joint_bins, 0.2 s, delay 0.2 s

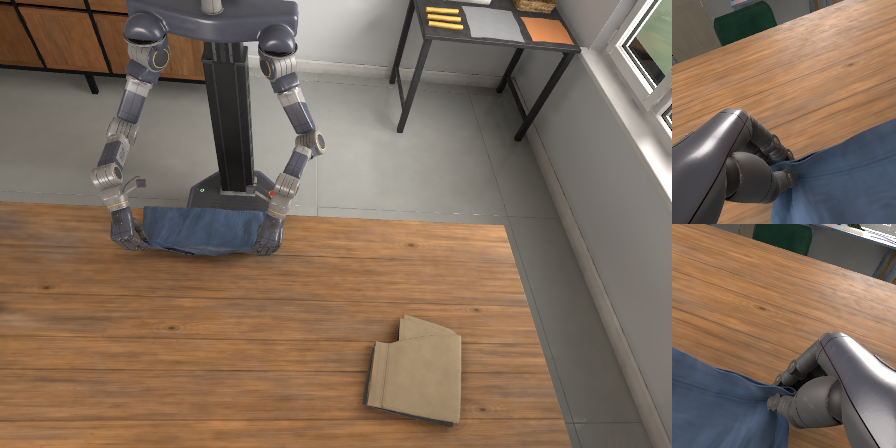R joints 35 40 -43 75 43 -59 14, 633 -173 835, 8 42 -90, 100 0 9, 0, tips 17 39 125, 21 53 126, 4 48 125, -12 47 122, -28 49 109. L joints 37 42 -50 76 42 -58 18, 634 169 833, 8 -38 -92, -100 0 -9, 0, tips 14 -41 125, 22 -53 126, 2 -48 126, -13 -47 122, -28 -49 110. Torso joints 531. Base. Camera 1385 271 2044, -58 11 -81, 3 99 12

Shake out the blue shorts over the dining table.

128 128 128 129 128 128 128 0 128 128 128 128 128 128 128 128 128 128 128 128 128 128 128 128 128 128 129 128 128 128 0 128 128 128 128 128 128 128 128 128 128 128 128 128 128 128 128 140 128 128
